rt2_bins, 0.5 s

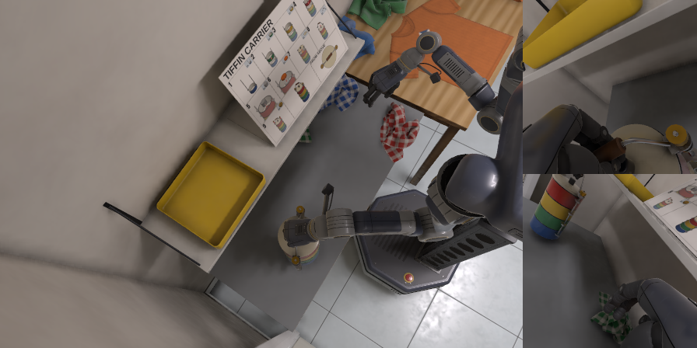R 395 -142 263, 11 18 -98, 48 85 21, 59, tips 15 10 124, 24 84 125, 7 84 125, -10 40 66, -21 40 60. L 374 407 301, 0 0 -100, -85 -52 0, 0, tips 16 -46 122, 24 -50 125, 5 -39 118, -10 -43 56, -22 -42 51. Base. Camera 207 579 1484, 29 -21 -93, -82 -55 -13

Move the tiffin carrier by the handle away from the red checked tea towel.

0 128 128 128 128 128 128 98 128 128 128 128 128 128 128 128 128 128 128 128 128 128 128 129 180 128 129 127 143 254 128 128 128 128 128 128 128 128 128 128 128 128 128 128 128 128 128 128
